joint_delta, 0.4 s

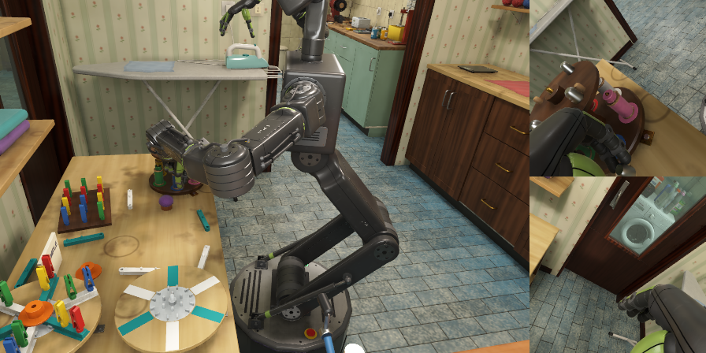R joints 45 110 4 114 113 -93 24, 287 -400 1208, 0 0 -100, 100 0 0, 96, tips 15 -12 123, 21 106 124, 4 106 125, -13 107 122, -28 104 102. L joints 73 63 -84 114 105 -56 -45, 384 175 860, 0 0 -100, -5 100 0, 11, tips 15 -33 124, 23 -60 125, 6 -59 125, -10 -40 63, -21 -39 57. Torso joints 372. Base. Camera 106 1141 1437, 2 -87 -49, -100 -6 5

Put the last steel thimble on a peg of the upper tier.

R496502504497502500499500 L622455520503537436627489t500493498i500504499m500504499r500500496l500499496 T499 B500500500
